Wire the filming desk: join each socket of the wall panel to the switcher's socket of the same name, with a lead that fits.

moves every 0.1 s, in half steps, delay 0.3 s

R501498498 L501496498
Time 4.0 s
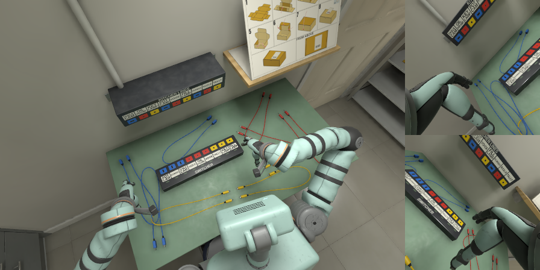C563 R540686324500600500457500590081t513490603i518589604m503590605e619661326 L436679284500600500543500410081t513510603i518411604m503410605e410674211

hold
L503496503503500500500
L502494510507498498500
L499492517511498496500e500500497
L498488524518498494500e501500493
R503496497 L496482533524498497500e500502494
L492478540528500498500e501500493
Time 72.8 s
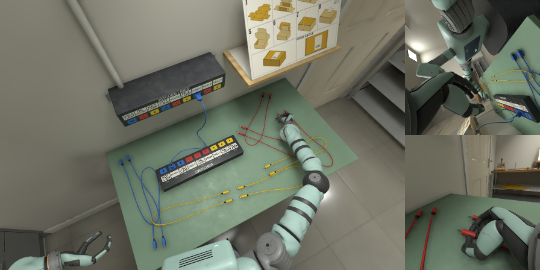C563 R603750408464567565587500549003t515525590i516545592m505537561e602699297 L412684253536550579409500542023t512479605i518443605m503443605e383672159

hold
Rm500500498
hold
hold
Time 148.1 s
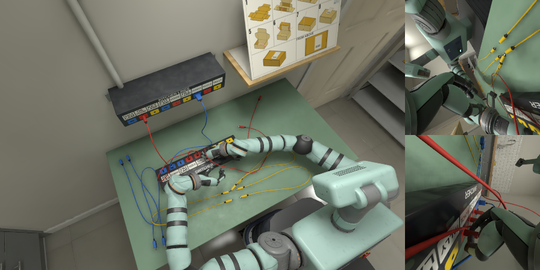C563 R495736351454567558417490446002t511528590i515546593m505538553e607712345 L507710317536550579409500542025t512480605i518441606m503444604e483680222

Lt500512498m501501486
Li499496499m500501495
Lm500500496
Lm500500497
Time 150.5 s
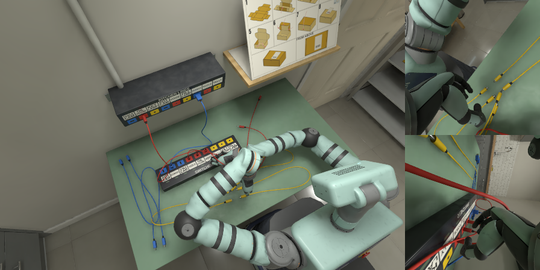C563 R512726341451566557419489442013t514521591i514557591m505537562e620710356 L537715302482593532475464590016t514482591i514442592m505464563e486678269

R602440546504484501500e605476533 L556534474472530558500t500499500i500501500m500500499e626460608
R601440548503486503500e607476525 L542542478476528553500t501495499i501504499m500500499e627476588
R602442546503486503500 L530550480480524546500t500501501i499496501m500500501e614496570
R603448545504486501500 L513556487483518533500e584514549
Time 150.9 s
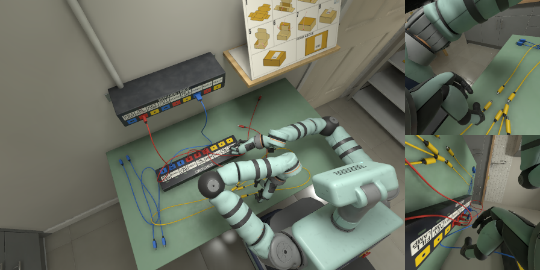C563 R534713351444563553426490433013t514521591i514557591m505537562e642704366 L550722296447582522512481598010t514478590i515446590m505464561e510670297

R605446543504484501500 L501556496489512519500e551528532
R606450542504484501500 L497544497
R606450542503486503500 L494528498
R608452539503486503500
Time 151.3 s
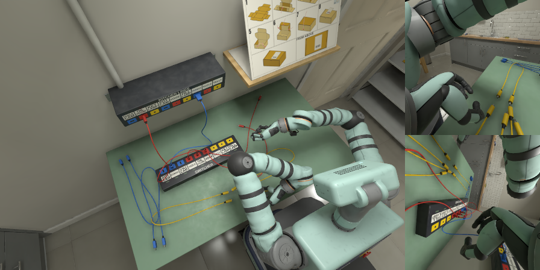C563 R557702361437561548434492425013t514521591i514557591m505537562e667698367 L553733293429567521528500596012t514478590i514443591m505464562e530673310

R611452536506484502500 L500500497
R612454531506482502500
R613458527505482504500e568502466 L500498497500500500500
R615464521505482504500e566500462
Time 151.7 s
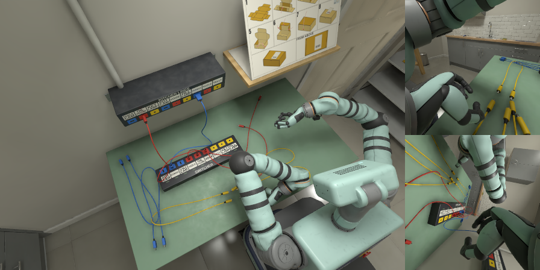C563 R581692370430558543444493418013t514521591i514557591m505537562e688697362 L552737294429567521529500596013t514479591i514443591m505464562e530676311

R617468512506480502500e564496457
R612474497507478504500
R602482484506476505500
R584492474505478504500
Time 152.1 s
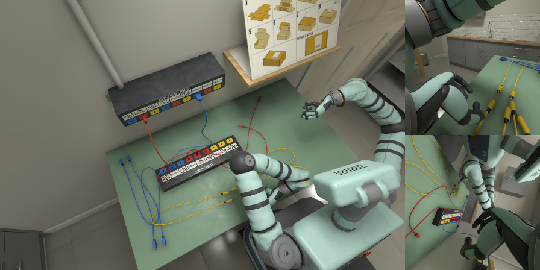C563 R607685374424554535456496410013t514521591i514557591m505537562e704696352 L552737294429567521529500596013t514479591i514443591m505464562e530676311

R563498469506482502500
R537500474504488501500
R518500481502492501500
hold
